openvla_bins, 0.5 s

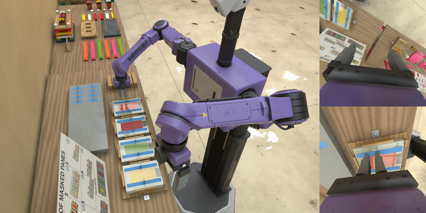R -219 -66 1544, -3 73 68, 97 -14 19, 18. L 31 181 733, -3 73 68, 50 60 -63, 94. Base. Camera 1054, 2 -73 -68

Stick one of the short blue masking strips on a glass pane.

39 127 134 128 128 128 48 128 128 128 128 128 128 255 128 128 128
